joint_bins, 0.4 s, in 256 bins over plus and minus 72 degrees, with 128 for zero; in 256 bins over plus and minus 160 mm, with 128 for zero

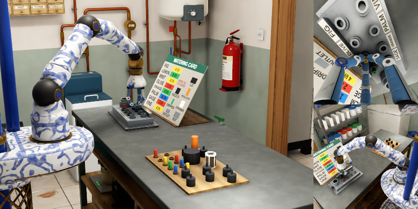R joints -36 42 -7 80 6 58 -86, 525 286 72, 0 1 -100, -40 92 0, 7, tips 0 -11 146, 10 6 146, -10 6 146. Torso joints 540. Base. Camera -233 -1672 620, 39 89 -25, 91 -41 -2

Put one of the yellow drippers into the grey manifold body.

128 128 128 128 128 128 128 13 128 120 132 137 133 133 120 133 132 128 128 128 128
